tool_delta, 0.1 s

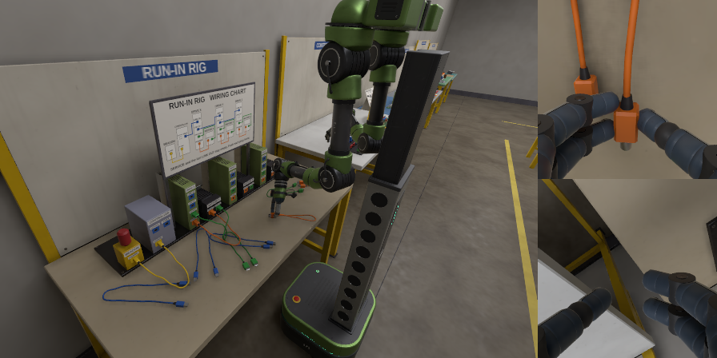R 420 599 1575, -38 91 18, -85 -26 -46, 23, tips 0 -21 146, 12 20 147, -12 19 146. L 68 788 1032, -12 99 -1, 6 0 -100, 12, tips 0 15 145, 12 -15 147, -12 -15 147. Base. Camera 843, 2 50 87, 100 -5 0

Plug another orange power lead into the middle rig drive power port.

R500500500500500500499t500499500i500500500m500501500 L455476477503501526488t500489496i500510497m500510496
